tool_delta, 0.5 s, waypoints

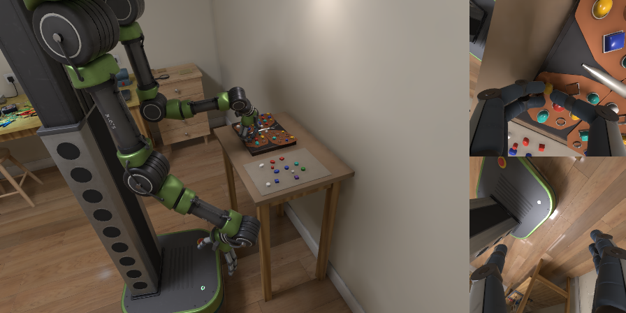R -149 874 607, -30 95 5, 80 28 -53, 126, tips 0 -75 146, 12 74 147, -12 74 147. L 8 695 1104, -5 100 -5, 73 7 68, 5, tips 0 12 129, 12 -12 131, -12 -10 130. Base. Camera 1505, -5 58 81, 100 9 0

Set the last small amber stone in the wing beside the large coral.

R500500500 L500499486500500500498t500499500i500502499m500500500 B500500500
